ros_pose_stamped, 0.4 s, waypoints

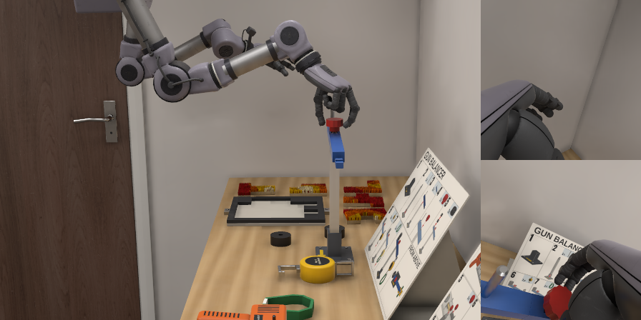R 570 -288 342, -1 0 -100, 94 -35 -1, 47, tips 15 16 124, 23 78 125, 5 77 125, -11 41 62, -27 38 56. L 464 261 414, 81 -13 -58, -31 -92 -22, 96, tips 15 12 123, 26 -105 124, 5 -106 125, -16 -106 122, -40 -102 103. Base. Camera 479 -2003 650, -8 97 -23, 100 7 -3
right_pose: {position: {x: 0.5703, y: -0.2884, z: 0.3417}, orientation: {x: -0.821, y: -0.571, z: 0.003, w: 0.001}}
right_gripper: {position: 0.0468}
right_thumb: {thumb_x: 0.0152, thumb_y: 0.0156, thumb_z: 0.1244}
right_index: {index_x: 0.0233, index_y: 0.0778, index_z: 0.1252}
right_middle: {middle_x: 0.0050, middle_y: 0.0770, middle_z: 0.1254}
right_ring: {ring_x: -0.0114, ring_y: 0.0406, ring_z: 0.0623}
right_little: {little_x: -0.0272, little_y: 0.0378, little_z: 0.0561}
left_pose: {position: {x: 0.4645, y: 0.2609, z: 0.4140}, orientation: {x: -0.867, y: 0.192, z: -0.459, w: 0.024}}
left_gripper: {position: 0.0960}
left_thumb: {thumb_x: 0.0150, thumb_y: 0.0120, thumb_z: 0.1231}
left_index: {index_x: 0.0259, index_y: -0.1054, index_z: 0.1244}
left_middle: {middle_x: 0.0050, middle_y: -0.1062, middle_z: 0.1253}
left_ring: {ring_x: -0.0161, ring_y: -0.1064, ring_z: 0.1217}
left_little: {little_x: -0.0397, little_y: -0.1020, little_z: 0.1032}
base: {forward: 0.0000, left: 0.0000, turn_left: 0.000}

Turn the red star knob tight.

right_pose: {position: {x: 0.5694, y: -0.2884, z: 0.3437}, orientation: {x: -0.496, y: -0.868, z: -0.001, w: 0.002}}
right_gripper: {position: 0.0457}
right_thumb: {thumb_x: 0.0149, thumb_y: 0.0168, thumb_z: 0.1244}
right_index: {index_x: 0.0231, index_y: 0.0770, index_z: 0.1252}
right_middle: {middle_x: 0.0050, middle_y: 0.0775, middle_z: 0.1254}
right_ring: {ring_x: -0.0113, ring_y: 0.0401, ring_z: 0.0662}
right_little: {little_x: -0.0273, little_y: 0.0380, little_z: 0.0585}
left_pose: {position: {x: 0.4646, y: 0.2610, z: 0.4137}, orientation: {x: -0.867, y: 0.192, z: -0.459, w: 0.025}}
base: {forward: -0.0004, left: 0.0001, turn_left: 0.000}
